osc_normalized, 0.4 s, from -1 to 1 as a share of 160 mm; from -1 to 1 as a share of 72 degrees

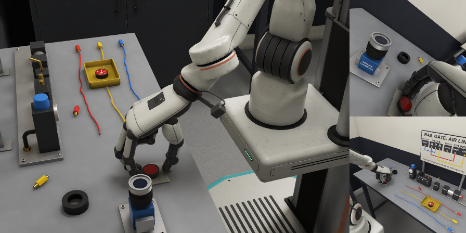R 464 181 26, 1 1 -100, 99 -14 1, 44, tips 21 34 177, 34 99 178, 9 99 178, -14 57 94, -30 55 84. Camera 677 1017 786, -25 -77 -59, -95 30 0

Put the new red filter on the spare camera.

[0.004, -0.009, -0.002, 0.000, 0.000, 0.000, 0.35, 0.000, 0.000, 0.000, 0.000, 0.000, 0.000, 0.000, 0.000, 0.000, 0.000, 0.000, 0.000, 0.000, 0.000, 0.000]
